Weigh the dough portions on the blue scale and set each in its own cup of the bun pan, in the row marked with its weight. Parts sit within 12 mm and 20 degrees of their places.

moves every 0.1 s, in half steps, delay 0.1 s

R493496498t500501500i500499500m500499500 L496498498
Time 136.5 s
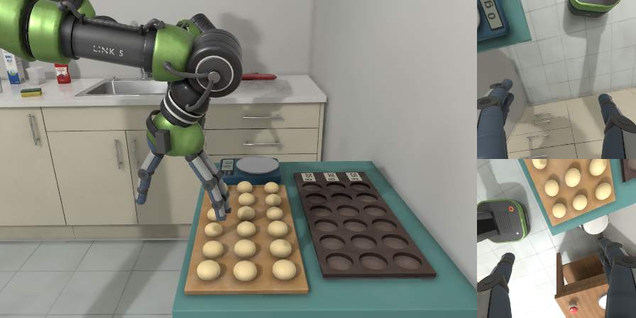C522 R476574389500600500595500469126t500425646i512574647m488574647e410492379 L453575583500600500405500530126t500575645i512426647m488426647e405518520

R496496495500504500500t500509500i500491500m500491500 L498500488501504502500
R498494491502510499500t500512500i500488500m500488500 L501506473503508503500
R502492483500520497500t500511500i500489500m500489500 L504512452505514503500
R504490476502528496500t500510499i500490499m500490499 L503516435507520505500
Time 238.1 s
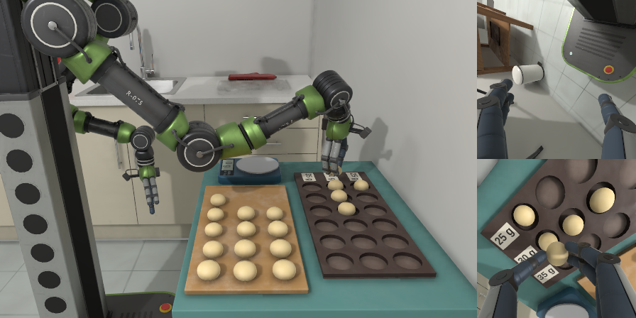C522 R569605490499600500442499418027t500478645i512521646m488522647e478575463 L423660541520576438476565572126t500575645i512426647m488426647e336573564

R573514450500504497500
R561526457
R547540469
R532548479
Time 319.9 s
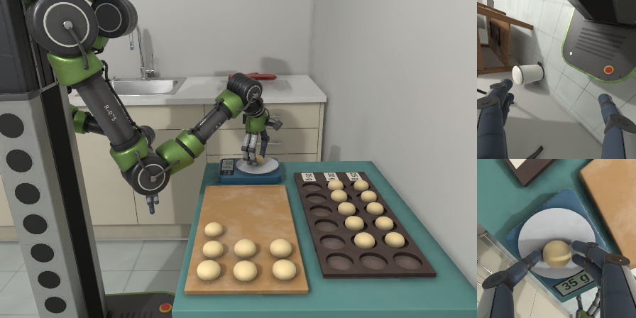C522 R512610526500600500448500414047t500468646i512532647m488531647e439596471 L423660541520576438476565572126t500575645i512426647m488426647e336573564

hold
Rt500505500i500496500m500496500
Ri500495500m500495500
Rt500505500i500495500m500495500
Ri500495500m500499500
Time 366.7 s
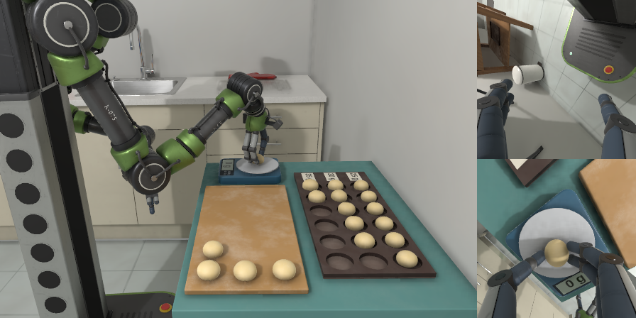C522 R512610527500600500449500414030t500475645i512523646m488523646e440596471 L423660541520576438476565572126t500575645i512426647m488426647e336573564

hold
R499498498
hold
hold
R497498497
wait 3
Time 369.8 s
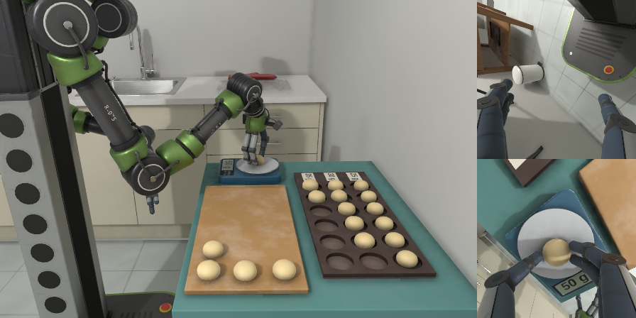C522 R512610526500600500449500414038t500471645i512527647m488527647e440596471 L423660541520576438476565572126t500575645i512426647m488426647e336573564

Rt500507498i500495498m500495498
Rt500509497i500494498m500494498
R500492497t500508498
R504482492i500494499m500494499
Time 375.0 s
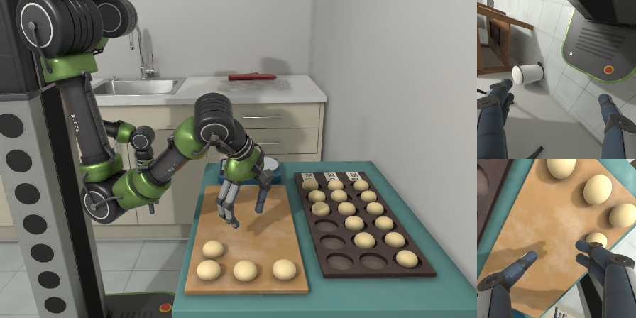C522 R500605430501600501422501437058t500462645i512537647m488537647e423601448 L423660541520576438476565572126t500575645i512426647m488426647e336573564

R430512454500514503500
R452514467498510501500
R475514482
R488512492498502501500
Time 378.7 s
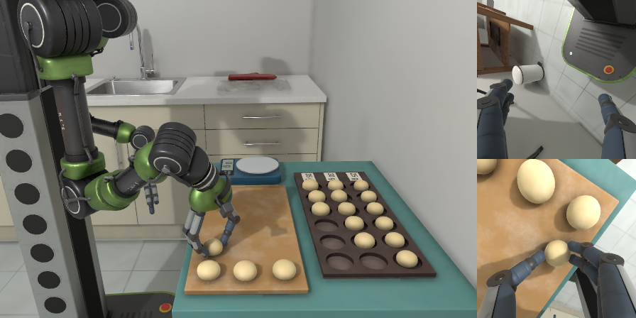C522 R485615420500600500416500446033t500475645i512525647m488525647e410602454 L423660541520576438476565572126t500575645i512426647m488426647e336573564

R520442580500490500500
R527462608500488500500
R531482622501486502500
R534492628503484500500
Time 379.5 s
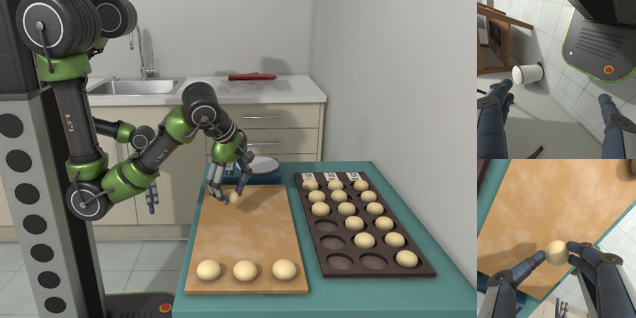C522 R495604459500600499426499433030t500476645i512523646m488523646e416602453 L423660541520576438476565572126t500575645i512426647m488426647e336573564

R534500631503484500500
R535500630502484499500
R535500630502484499500
R534500628502484499500
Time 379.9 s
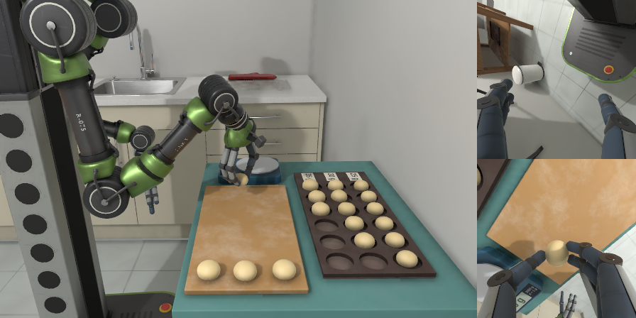C522 R500604480500600499432499426030t500476644i512523646m488523646e422602455 L423660541520576438476565572126t500575645i512426647m488426647e336573564

R532500629502484499500
R532502629502484499500
R532502627503484500500
R532506619503484500500
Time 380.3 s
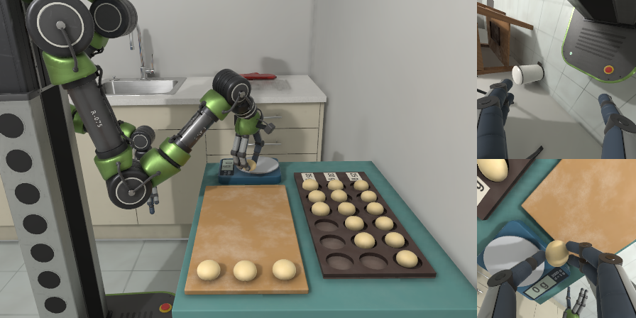C522 R506604504500600499440499420029t500476644i512522646m488523646e433599462 L423660541520576438476565572126t500575645i512426647m488426647e336573564

R528516602502488499500
R521526579502490499500
R511530548
R505526522
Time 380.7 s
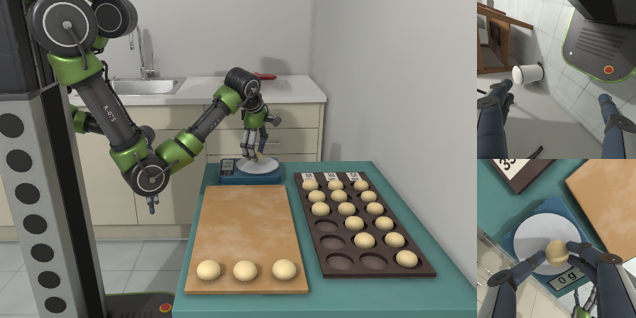C522 R512608525500600499448499415029t500476644i512522646m488523646e440596471 L423660542520576438476565572126t500575645i512426647m488426647e336573564

R502516506
R500506500
hold
hold
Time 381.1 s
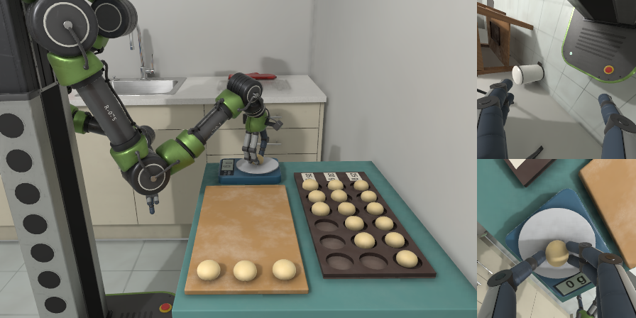C522 R512610527500600500448500415029t500476644i512522646m488523646e440596471 L423660541520576438476565572126t500575645i512426647m488426647e336573564

hold
hold
R497498497
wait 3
R499502498t500503499i500497499m500497499
Rt500501500i500499500m500499500
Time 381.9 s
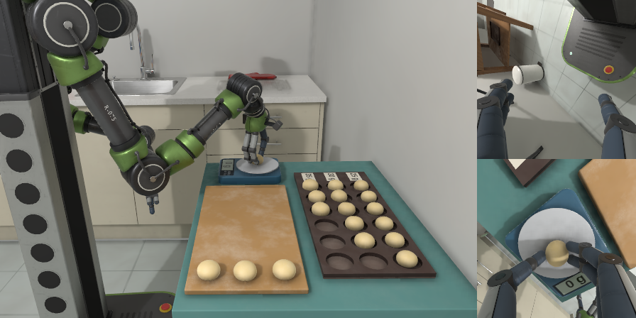C522 R512610526500600500448500415029t500476644i512522646m488523646e439596471 L423660541520576438476565572126t500575645i512426647m488426647e336573564

R499502498t500498500i500502500m500502500
Rt500497500i500503500m500503500
Rt500496500i500504500m500504500
R499498498t500496500i500504500m500504500
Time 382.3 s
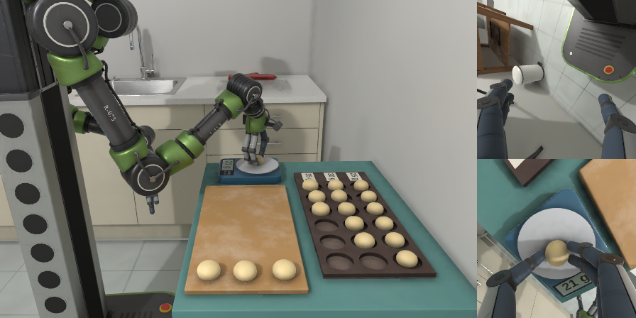C522 R512611526500600500448500415033t500474645i512524646m488524646e439596471 L423660541520576438476565572126t500575645i512426647m488426647e336573564

hold
Ri500503500m500503500
hold
Rt500499501i500502500
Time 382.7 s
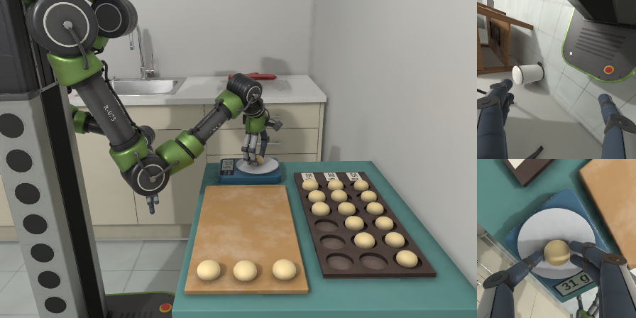C522 R512611526500600500448500415041t500471645i512528646m488529646e439596471 L423660541520576438476565572126t500575645i512426647m488426647e336573564

hold
Rt500499501
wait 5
Rt500506500i500495500m500495500
hold
hold
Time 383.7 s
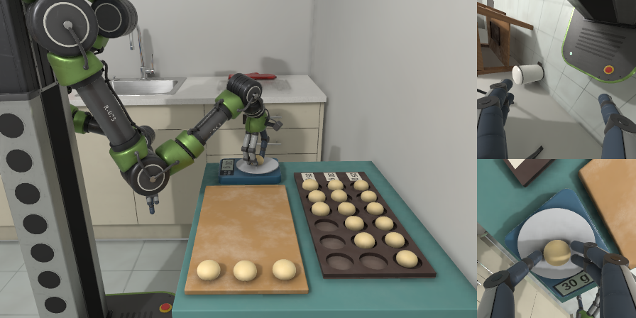C522 R512611526500600500448500415039t500472646i512528646m488528646e439596471 L423660541520576438476565572126t500575645i512426647m488426647e336573564

Rt500501500i500499500m500501500
Rt500504499i500498500m500498500
Rt500507498i500495499m500495499
Rt500510497i500493498m500492498
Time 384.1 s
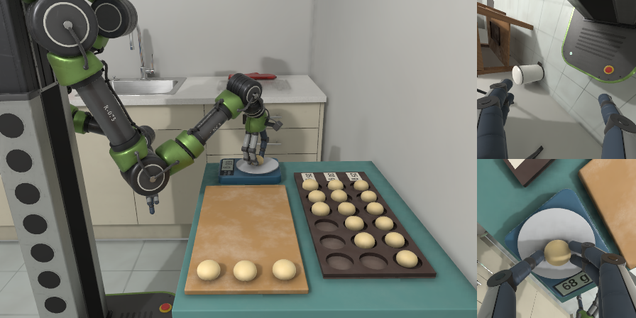C522 R512611526500600500448500415036t500474646i512527647m488527647e439596471 L423660541520576438476565572126t500575645i512426647m488426647e336573564

hold
R500492497i500492498m500492498
R502482490
R511472473
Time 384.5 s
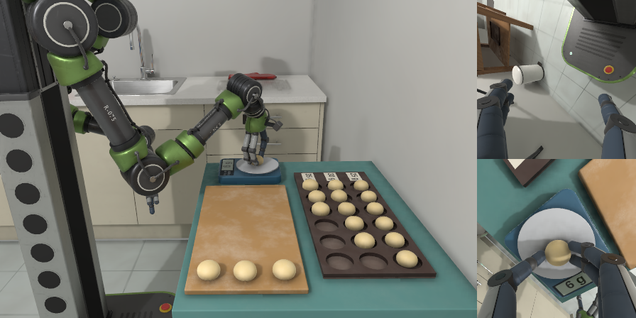C522 R512610526500600500448500415032t500476645i512525646m488525646e440596471 L423660541520576438476565572126t500575645i512426647m488426647e336573564

R525470445
R537474417
R546484396500498500500
R551494387
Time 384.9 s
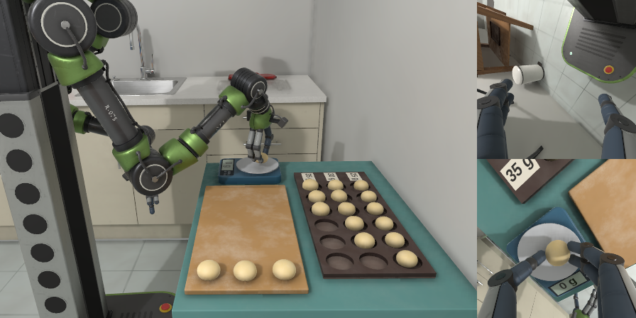C522 R517605516500600500448500415031t500476645i512524646m488525646e443596467 L423660542520576438476565572126t500575645i512426647m488426647e336573564

R553498383
R553500383
R553498383
R552498384
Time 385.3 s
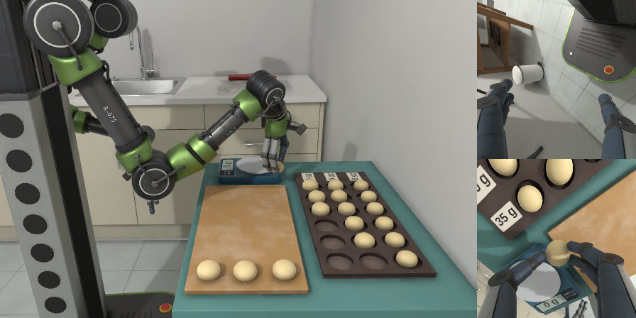C522 R526605497500600501449501414030t500477645i512524646m488524646e447595462 L423660541520576438476565572126t500575645i512426647m488426647e336573564

R552498384
R552500384
R555498384
R553498386
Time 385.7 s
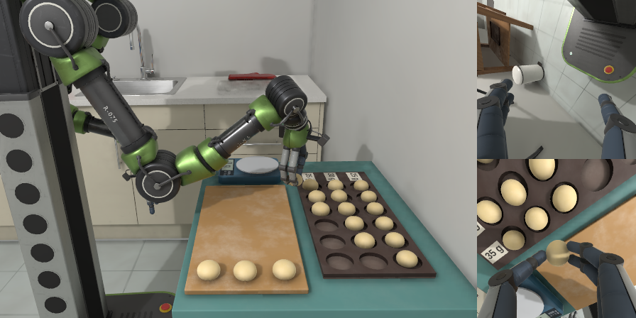C522 R536605476500600501449501414029t500477645i512524646m488524646e453593456 L423660541520576438476565572126t500575645i512426647m488426647e336573564

R552498384
R552498384
R552498384
R552498384
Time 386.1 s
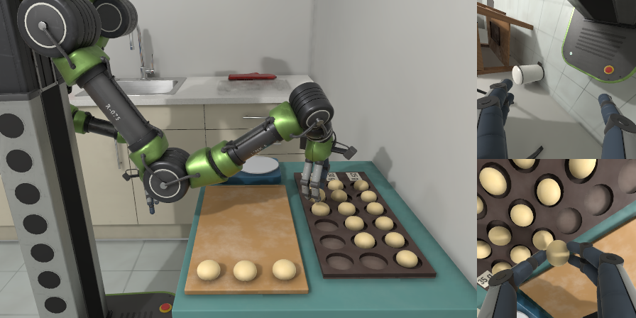C522 R548605452500600501449500414029t500477645i512523646m488524646e463587445 L423660541520576438476565572126t500575645i512426647m488426647e336573564

R552498384
R551498387497498500500
R551500387
R548508395
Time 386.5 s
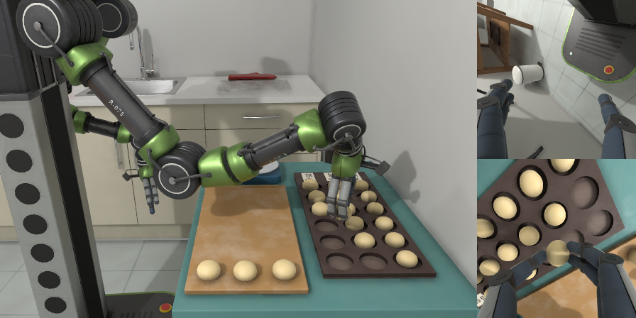C522 R558605431499600500449500414029t500477644i512523646m488524646e472578436 L423660541520576438476565572126t500575645i512426647m488426647e336573564

R541522406
R531538428
R520552452
R509552474
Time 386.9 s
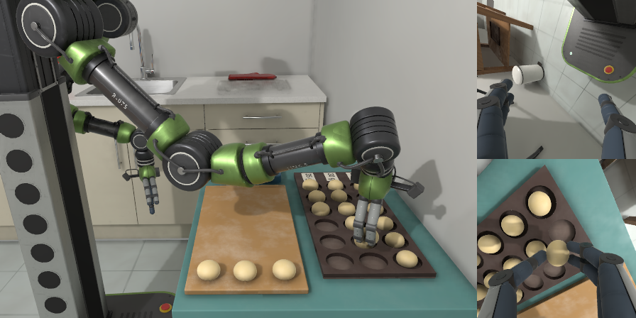C522 R565610414499600500450500414029t500477644i512523646m488524646e477571428 L423660541520576438476565572126t500575645i512426647m488426647e336573564

R504540489
R500522497
R498510501
R498502501
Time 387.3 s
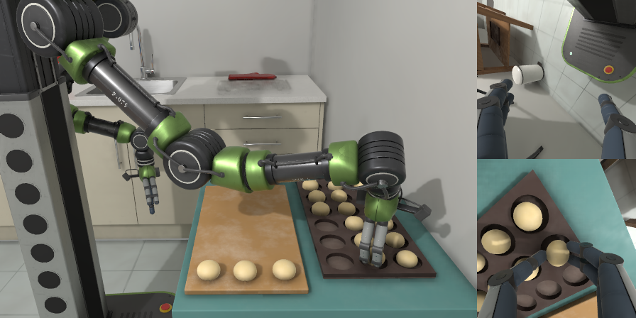C522 R566617412500600500450500414029t500477644i512523646m488524646e477571428 L423660541520576438476565572126t500575645i512426647m488426647e336573564

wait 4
R497496503
hold
R498496504
hold
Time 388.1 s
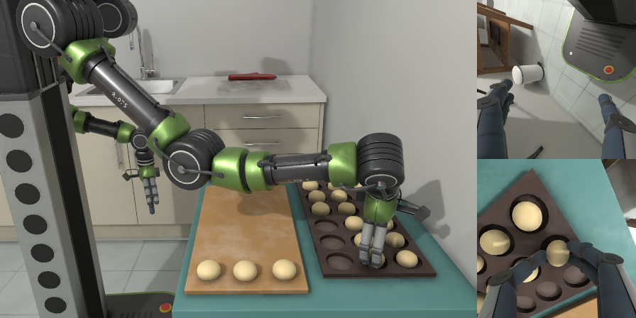C522 R566618412500600500450500414029t500477644i512523646m488524646e477571428 L423660541520576438476565572126t500575645i512426647m488426647e336573564

hold
hold
R497496500t500504500m500495499
Rt500501500i500498500m500498500
R497494500t500499500i500501500m500501500
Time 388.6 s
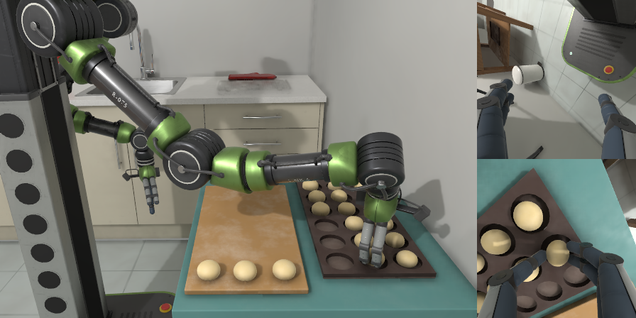C522 R566617412500600499450499414029t500477645i512523646m488523646e477571428 L423660541520576438476565572126t500575645i512426647m488426647e336573564

R498490501t500498499i500503500m500503500
R496478501t500497500i500504500m500504500
R492464499t500494500i500506500m500506500
R477450498502502499500t500486500i500513500m500513500
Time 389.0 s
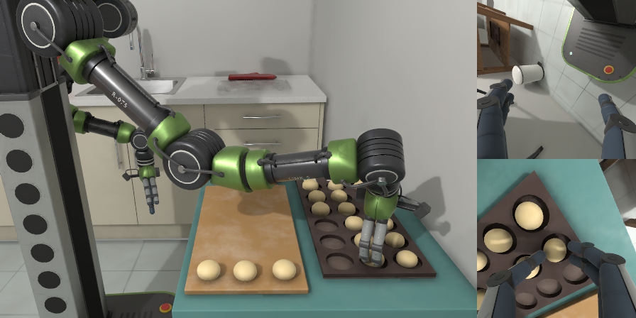C522 R566614412500600499450499414036t500474645i512527646m488527646e477571428 L423660541520576438476565572126t500575645i512426647m488426647e336573564

R461444494502506499500t500487500
R441452489500508500500
R426466486501510502500
R411482483501512502500
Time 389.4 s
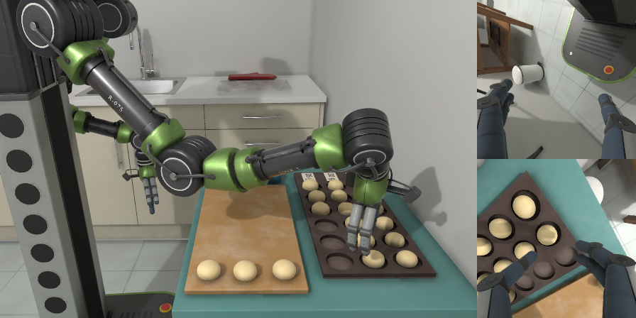C522 R559606411501600500446500416059t500461645i512537646m488538646e474574428 L423660541520576438476565572126t500575645i512426647m488426647e336573564

R401492481501512502500t500499501
R392498480498514501500
R387498480498514501500
R387500480500514500500
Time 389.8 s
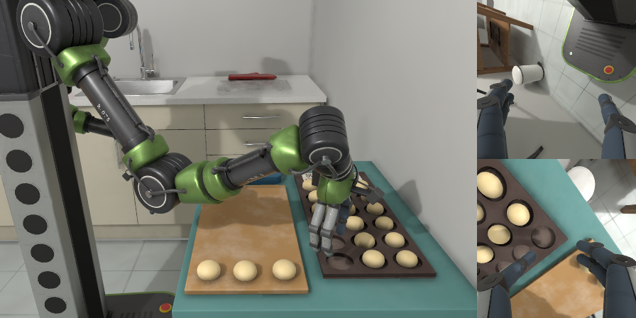C522 R541605407501600500440500420061t500460646i512538646m488538646e462584428 L423660541520576438476565572126t500575645i512426647m488426647e336573564

R395504481501514502500
R416510484501510502500
R440512487501508502500
R466512494
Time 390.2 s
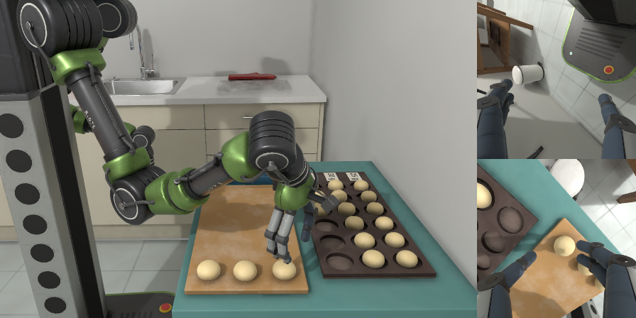C522 R522606403501600500433501426061t500460646i512538646m488538646e447593431 L423660541520576438476565572126t500575645i512426647m488426647e336573564

R485510497
hold
hold
R498500501
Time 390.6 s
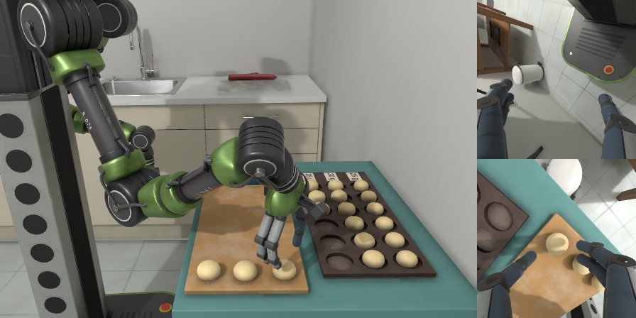C522 R520608403500600501433501426061t500460646i512538646m488538646e445593431 L423660541520576438476565572126t500575645i512426647m488426647e336573564

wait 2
R498498501
R498500501t500504500i500496501m500496501
R498512501t500505500i500495501m500495501
R500528500498500501500i500495500
R499538498t500505500i500495500m500495500
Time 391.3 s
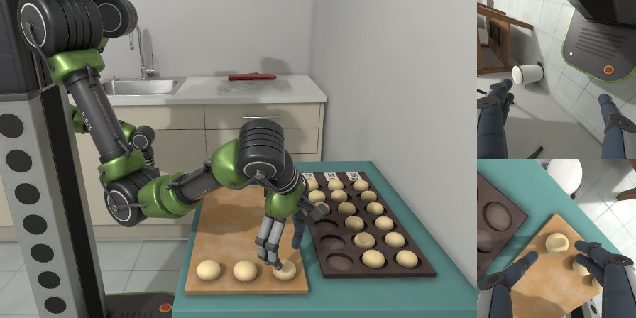C522 R520609403500600501433501426054t500464646i512535647m488535647e445594431 L423660541520576438476565572126t500575645i512426647m488426647e336573564

R499538498t500502500i500498500m500498500
R498528501t500506499i500496499m500496499
R498520501t500502500i500499500m500498500
Rt500505499i500496499m500496499
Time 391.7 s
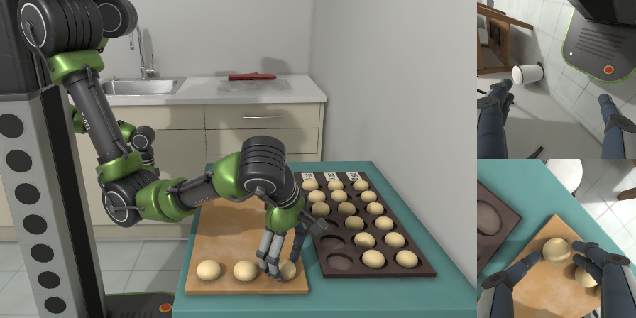C522 R520616402500600500433500426046t500468645i512531646m488531647e443595433 L423660541520576438476565572126t500575645i512426647m488426647e336573564

Rt500500501i500499500m500499500
Rt500499500
R498498501t500499500
hold
Rt500505500i500497500m500496500
Ri500496500m500495500
Rt500505500i500496500
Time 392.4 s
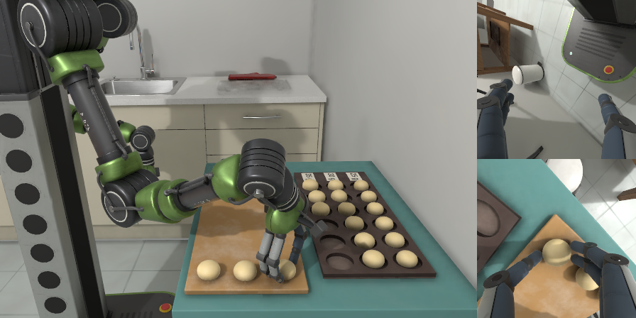C522 R520617402500600500433500426040t500471645i512529646m488528646e442595433 L423660541520576438476565572126t500575645i512426647m488426647e336573564

Rt500499500i500496500m500500501
Rt500503499i500499500m500498500
Rt500507498i500497499m500495499
R498496501t500510497i500495499m500493498
R498486501
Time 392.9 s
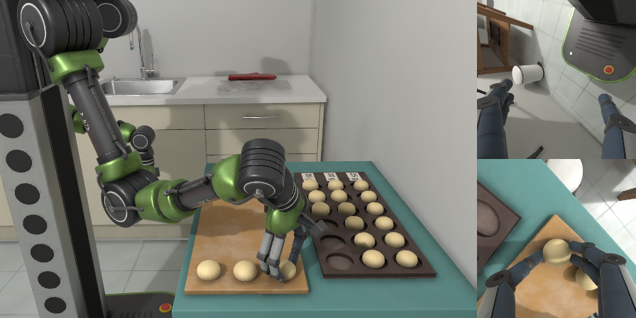C522 R520617402500600500433500426037t500473645i512527646m488527647e442595433 L423660541520576438476565572126t500575645i512426647m488426647e336573564

R498472507t500508498i500493498m500493498
R498450523m500493498
R496436545500498500500
R493442576500496500500i500494499
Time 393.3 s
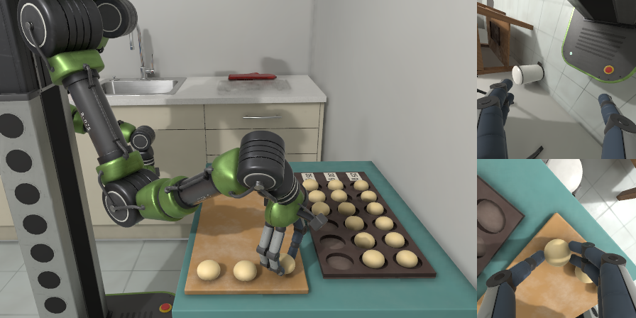C522 R520611405500600500433500426033t500475644i512526646m488526646e444594433 L423660541520576438476565572126t500575645i512426647m488426647e336573564

R494460602500496500500
R492480619500494500500
R492492624
R490498625502494499500
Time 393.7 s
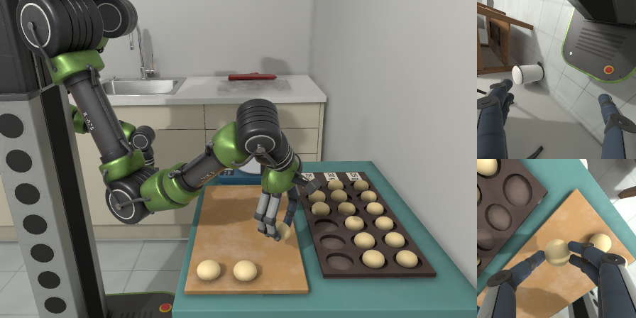C522 R519604420500600499435499424032t500476644i512525646m488525646e443596438 L423660541520576438476565572126t500575645i512426647m488426647e336573564

R490500623502494499500
R490498623502494499500
R490498623501494502500
R492498624501494502500
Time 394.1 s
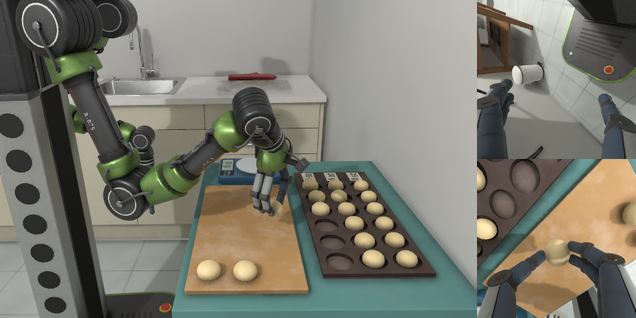C522 R517604446500600499438500422031t500476644i512525646m488525646e438599448 L423660541520576438476565572126t500575645i512426647m488426647e336573564

R492500624501494502500
R492500624502494499500t500506499i500494499m500494499
R490498623502494499500
R490498623
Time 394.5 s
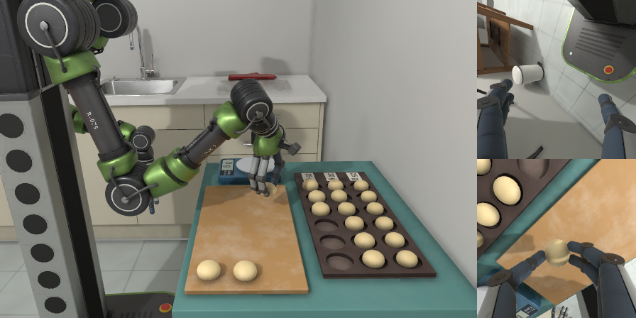C522 R516604466500600499440499420031t500476644i512524646m488524646e436599453 L423660541520576438476565572126t500575645i512426647m488426647e336573564

R492498621502496499500
R492500621502494499500
R492500621502494499500t500507499m500494499
R490498623501494502500
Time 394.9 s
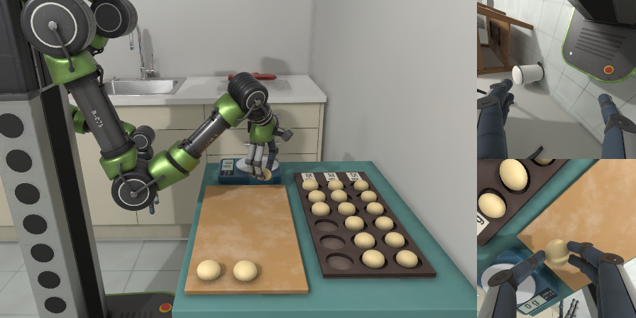C522 R515604491500600499443500418030t500476645i512524646m488524646e437599460 L423660541520576438476565572126t500575645i512426647m488426647e336573564

R490498623501494502500
R490502620502494499500t500507498i500493498m500493498
R491506614502494499500
R493516597
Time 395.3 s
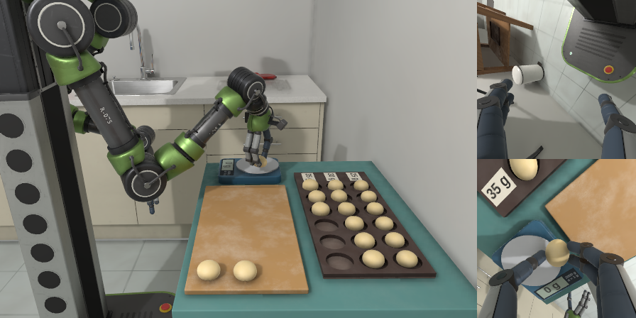C522 R513604511500600499446499416030t500477645i512524646m488524646e440597466 L423660541520576438476565572126t500575645i512426647m488426647e336573564

R495524575502496499500
R496528545
R497522521
R498514507
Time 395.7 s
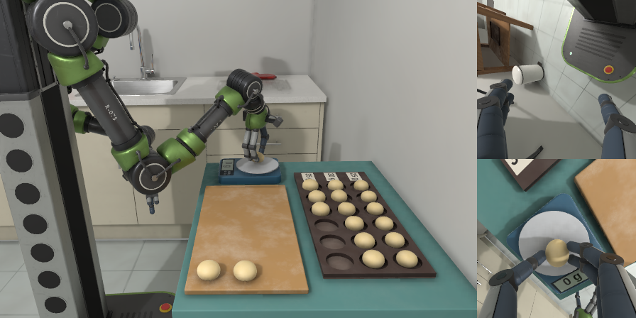C522 R512609526500600499448500414029t500477645i512523646m488523646e440596471 L423660542520576438476565572126t500575645i512426647m488426647e336573564

hold
hold
hold
hold
hold
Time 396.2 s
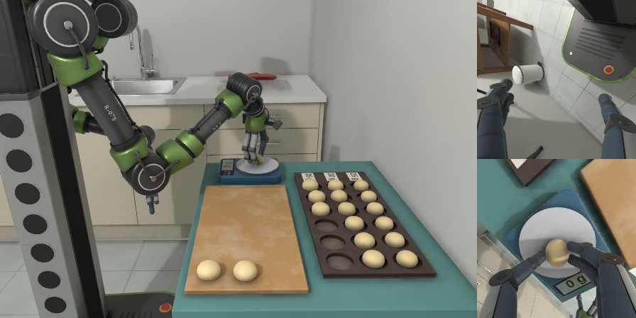C522 R512610527500600500448500414029t500477645i512523646m488523646e440596471 L423660542520576438476565572126t500575645i512426647m488426647e336573564

R499498496
R499500496
R499500496
hold
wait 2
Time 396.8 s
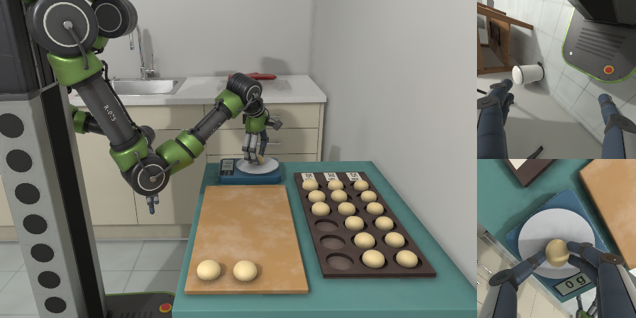C522 R512610526500600500448500414029t500477645i512523646m488523646e439596471 L423660541520576438476565572126t500575645i512426647m488426647e336573564

R499500498t500504499i500497499m500497499
R499502498t500501500i500499500m500499500
Rt500498500i500502500m500502500
Rt500497500i500503500m500503500
Rt500496500i500504500m500504500
R499498498t500493500i500506500m500506500
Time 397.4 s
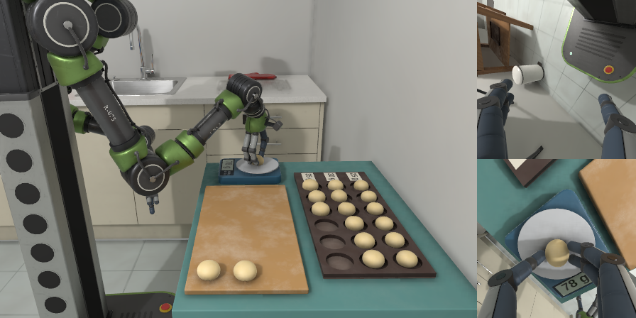C522 R512611526500600500448500414034t500474645i512526646m488526646e439596471 L423660541520576438476565572126t500575645i512426647m488426647e336573564

Ri500504500
Ri500503500m500503500
hold
hold
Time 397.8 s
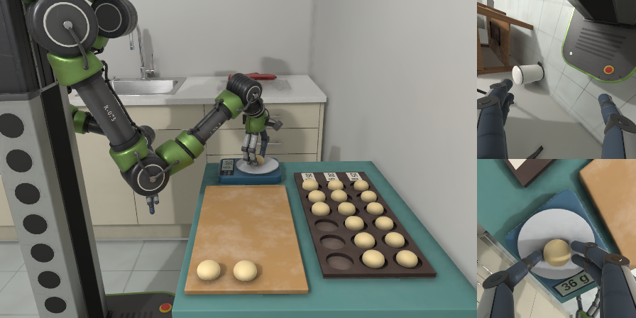C522 R512610526500600500448500414045t500468645i512530646m488531646e439596471 L423660541520576438476565572126t500575645i512426647m488426647e336573564

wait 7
Rt500505500i500496500m500495500
hold
Rt500505500
Rt500505500i500496500m500495500
